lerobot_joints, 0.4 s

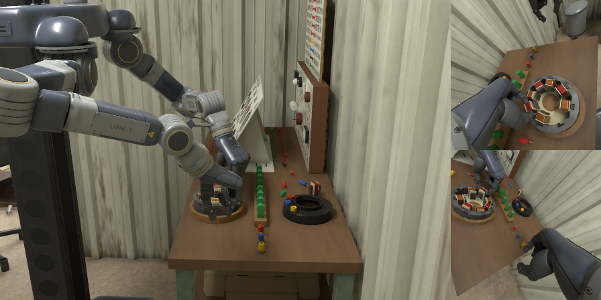R joints 84 90 -112 112 88 -33 -10, 416 -277 119, 0 0 -100, 82 58 0, 13, tips 15 27 124, 15 67 126, 6 43 74, -10 40 66, -21 39 60. L joints 34 49 -89 104 39 -69 23, 418 -4 68, -8 3 -100, -72 69 8, 7, tips 15 -31 124, 15 -62 126, 7 -45 63, -10 -42 56, -22 -41 51. Torso joints 559. Base. Camera 489 -1177 583, -6 94 -33, 100 6 -1
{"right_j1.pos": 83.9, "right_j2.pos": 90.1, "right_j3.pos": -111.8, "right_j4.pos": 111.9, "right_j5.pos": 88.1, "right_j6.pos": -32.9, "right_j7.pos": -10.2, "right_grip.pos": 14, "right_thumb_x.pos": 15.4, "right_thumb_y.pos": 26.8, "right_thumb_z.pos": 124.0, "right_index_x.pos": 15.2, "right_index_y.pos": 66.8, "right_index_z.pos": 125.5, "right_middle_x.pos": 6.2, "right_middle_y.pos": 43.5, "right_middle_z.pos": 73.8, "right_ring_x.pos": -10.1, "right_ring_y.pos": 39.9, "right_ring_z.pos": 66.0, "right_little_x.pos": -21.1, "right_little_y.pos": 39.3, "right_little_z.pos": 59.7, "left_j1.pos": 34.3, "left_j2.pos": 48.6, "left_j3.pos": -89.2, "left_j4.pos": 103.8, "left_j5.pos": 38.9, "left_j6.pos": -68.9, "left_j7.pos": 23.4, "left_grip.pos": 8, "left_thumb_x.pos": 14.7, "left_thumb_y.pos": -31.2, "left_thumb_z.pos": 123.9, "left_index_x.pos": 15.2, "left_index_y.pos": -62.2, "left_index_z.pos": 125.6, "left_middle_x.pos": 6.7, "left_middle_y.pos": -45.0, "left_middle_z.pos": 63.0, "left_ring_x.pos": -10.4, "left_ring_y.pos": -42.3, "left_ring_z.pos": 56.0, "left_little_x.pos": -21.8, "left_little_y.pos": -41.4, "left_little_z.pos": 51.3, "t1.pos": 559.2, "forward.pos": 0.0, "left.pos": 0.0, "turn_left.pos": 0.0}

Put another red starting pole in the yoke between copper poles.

{"right_j1.pos": 83.9, "right_j2.pos": 90.1, "right_j3.pos": -111.8, "right_j4.pos": 111.9, "right_j5.pos": 88.1, "right_j6.pos": -32.9, "right_j7.pos": -10.2, "right_grip.pos": 13, "right_thumb_x.pos": 15.2, "right_thumb_y.pos": 26.9, "right_thumb_z.pos": 124.0, "right_index_x.pos": 14.9, "right_index_y.pos": 66.9, "right_index_z.pos": 125.4, "right_middle_x.pos": 6.1, "right_middle_y.pos": 42.9, "right_middle_z.pos": 73.1, "right_ring_x.pos": -10.2, "right_ring_y.pos": 39.7, "right_ring_z.pos": 66.0, "right_little_x.pos": -20.7, "right_little_y.pos": 39.4, "right_little_z.pos": 59.8, "left_j1.pos": 34.7, "left_j2.pos": 47.6, "left_j3.pos": -90.0, "left_j4.pos": 103.0, "left_j5.pos": 38.0, "left_j6.pos": -67.8, "left_j7.pos": 23.0, "left_grip.pos": 0, "left_thumb_x.pos": 15.7, "left_thumb_y.pos": -44.1, "left_thumb_z.pos": 119.8, "left_index_x.pos": 17.3, "left_index_y.pos": -48.3, "left_index_z.pos": 121.3, "left_middle_x.pos": 6.6, "left_middle_y.pos": -45.0, "left_middle_z.pos": 62.9, "left_ring_x.pos": -10.6, "left_ring_y.pos": -42.6, "left_ring_z.pos": 55.7, "left_little_x.pos": -21.4, "left_little_y.pos": -41.3, "left_little_z.pos": 51.4, "t1.pos": 559.2, "forward.pos": 0.0, "left.pos": -0.1, "turn_left.pos": 0.0}
